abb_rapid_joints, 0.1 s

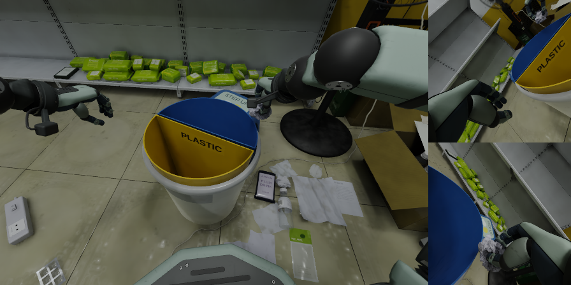R joints 146 39 63 114 67 3 -17, 520 -174 477, 19 1 -98, 98 1 19, 15, tips 13 24 105, 18 53 105, 3 52 105, -11 47 103. L joints 170 17 -14 111 -29 -19 -37, 515 230 480, 21 -14 -97, -81 54 -25, 14, tips 12 -26 105, 17 -52 105, 4 -53 106, -11 -53 102. Torso joints 52. Base. Head -6 48. Camera 130 -8 784, 66 -7 -74, -10 -99 0
T_ROB_R: MoveAbsJ [145.7,39.4,63.1,114.2,66.6,3.5,-17.5], vmax, fine, tool0;
T_ROB_R: g_MoveTo 15.5;
T_ROB_R: Set_thumb [13.0,24.2,104.7];
T_ROB_R: Set_index [17.8,52.8,105.4];
T_ROB_R: Set_middle [3.4,51.8,105.4];
T_ROB_R: Set_ring [-10.6,46.6,102.7];
T_ROB_L: MoveAbsJ [169.8,16.6,-14.4,110.7,-28.6,-19.0,-36.8], vmax, fine, tool0;
T_ROB_L: g_MoveTo 13.9;
T_ROB_L: Set_thumb [12.4,-25.8,104.6];
T_ROB_L: Set_index [17.4,-52.1,105.4];
T_ROB_L: Set_middle [3.6,-52.5,105.6];
T_ROB_L: Set_ring [-10.7,-53.2,102.1];
Set_torso [52.1];
Set_base [0.0,0.0,0.0];
Set_head [-5.9,47.9];

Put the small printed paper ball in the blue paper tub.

T_ROB_R: MoveAbsJ [141.3,31.1,65.3,108.1,64.6,5.4,-16.2], vmax, fine, tool0;
T_ROB_R: g_MoveTo 12.8;
T_ROB_R: Set_thumb [13.2,26.7,104.3];
T_ROB_R: Set_index [17.6,50.8,104.6];
T_ROB_R: Set_middle [3.5,51.5,104.7];
T_ROB_R: Set_ring [-10.6,46.5,102.5];
T_ROB_L: g_MoveTo 14.3;
T_ROB_L: Set_thumb [12.4,-25.5,104.8];
T_ROB_L: Set_index [17.4,-52.3,105.4];
T_ROB_L: Set_middle [3.6,-52.7,105.7];
T_ROB_L: Set_ring [-10.7,-53.6,102.2];
Set_base [0.0,-0.1,0.0];
Set_head [-6.0,47.9];
